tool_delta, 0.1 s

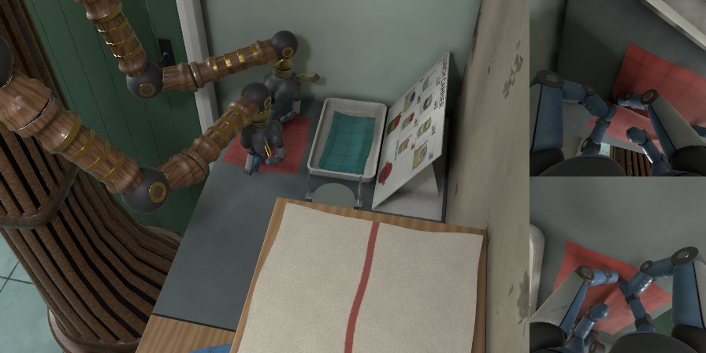R -82 1328 1230, 3 99 11, -87 -3 49, 9, tips 0 -13 175, 34 0 132, 1 16 178, -34 0 132. L -35 1328 1418, -9 100 -2, 84 7 -53, 11, tips 0 13 176, 34 0 132, 0 -17 178, -34 0 132. Base. Camera 2155, -5 75 66, 100 6 0

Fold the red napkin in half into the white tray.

R500500501500500500511t500499501i500500500m505508504r500500500 L500498503500500500514t500501501i500500500m501489505r500500501
